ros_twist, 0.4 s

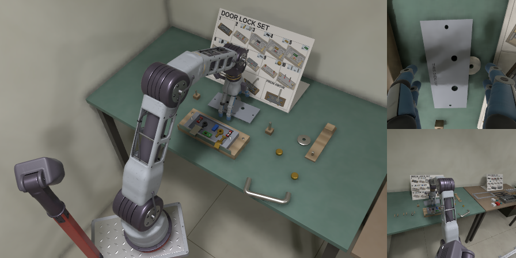R 717 -420 24, 0 0 -100, 71 -70 0, 126, tips 19 -74 147, 18 74 147, -18 74 147, -18 -74 147. Base. Camera -295 -185 1143, 64 -3 -77, -17 -98 -10

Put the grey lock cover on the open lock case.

twist: {linear: {x: -0.003, y: 0.002, z: -0.014}, angular: {x: 0.00, y: 0.00, z: 0.00}}
gripper: {position: 0.126}
thumb: {thumb_x: 0.000, thumb_y: 0.010, thumb_z: 0.000}
index: {index_x: 0.000, index_y: -0.010, index_z: 0.000}
middle: {middle_x: 0.000, middle_y: -0.010, middle_z: 0.000}
ring: {ring_x: 0.000, ring_y: 0.007, ring_z: 0.000}
cmd_vel: {linear: {x: 0.000, y: 0.000}, angular: {z: 0.000}}
